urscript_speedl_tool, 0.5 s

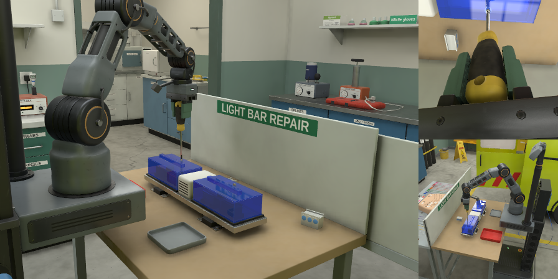R -91 242 1377, 0 100 0, -76 0 65, 33. Base. Camera 513, 0 23 97, 100 -2 0

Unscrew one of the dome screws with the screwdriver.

speedl(in_tool([0.000, -0.001, -0.001, 0.00, 0.00, 2.09]), a=5)
rq_move(211)
set_base([0.000, 0.000, 0.000])
